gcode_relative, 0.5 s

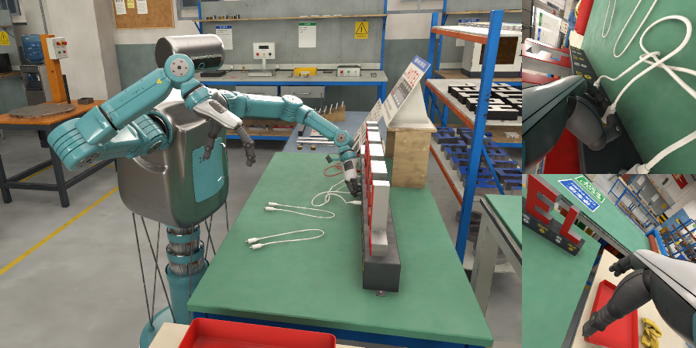R 415 -355 371, 0 0 -100, 100 0 0, 96, tips 15 -12 123, 21 106 124, 4 106 125. L 598 305 31, 39 8 -92, -18 98 0, 1, tips 19 -36 105, 19 -58 107, 7 -45 62. Base. Camera 876 -1179 675, -39 85 -35, 91 41 -3

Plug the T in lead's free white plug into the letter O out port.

T2 G91 G1 X3.8 Y1.2 Z0.1 A0.0 B0.0 C0.0 S0.1
